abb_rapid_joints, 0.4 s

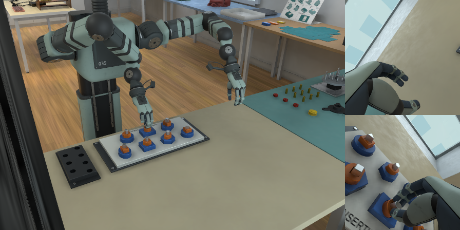R joints 120 -20 63 119 75 18 52, 373 47 63, 4 1 -100, 100 -7 4, 10, tips 11 27 104, 20 50 106, 5 50 105, -8 34 49. L joints 154 80 26 112 52 6 -68, 470 399 127, 0 -1 -100, -100 9 0, 38, tips 13 -14 105, 20 -65 105, 5 -65 105, -8 -34 55. Torso joints 716. Base. Camera 1344 -406 698, -75 44 -49, 50 87 1
T_ROB_R: MoveAbsJ [119.6,-19.8,63.0,119.4,74.9,18.1,52.3], vmax, fine, tool0;
T_ROB_R: g_MoveTo 10.1;
T_ROB_R: Set_thumb [11.2,27.3,104.1];
T_ROB_R: Set_index [20.1,49.7,105.5];
T_ROB_R: Set_middle [5.1,50.2,105.2];
T_ROB_R: Set_ring [-8.3,34.4,49.5];
T_ROB_L: MoveAbsJ [154.2,80.3,26.2,112.1,52.3,5.9,-67.8], vmax, fine, tool0;
T_ROB_L: g_MoveTo 38.5;
T_ROB_L: Set_thumb [12.6,-13.9,104.5];
T_ROB_L: Set_index [20.3,-65.0,105.3];
T_ROB_L: Set_middle [5.4,-64.9,105.0];
T_ROB_L: Set_ring [-8.4,-34.2,55.3];
Set_torso [715.6];
Set_base [0.0,0.0,0.0];

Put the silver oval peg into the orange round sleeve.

T_ROB_R: MoveAbsJ [126.2,-17.5,66.2,121.7,73.2,13.0,51.2], vmax, fine, tool0;
T_ROB_R: g_MoveTo 40.3;
T_ROB_R: Set_thumb [12.6,12.1,104.1];
T_ROB_R: Set_index [20.1,65.5,105.4];
T_ROB_R: Set_middle [5.2,65.6,105.1];
T_ROB_R: Set_ring [-8.3,33.6,54.6];
T_ROB_L: MoveAbsJ [154.2,80.4,26.2,112.2,52.4,5.9,-67.8], vmax, fine, tool0;
T_ROB_L: Set_thumb [12.4,-13.8,104.5];
T_ROB_L: Set_index [20.3,-65.1,105.3];
T_ROB_L: Set_middle [5.3,-64.9,105.0];
T_ROB_L: Set_ring [-8.4,-34.2,55.4];
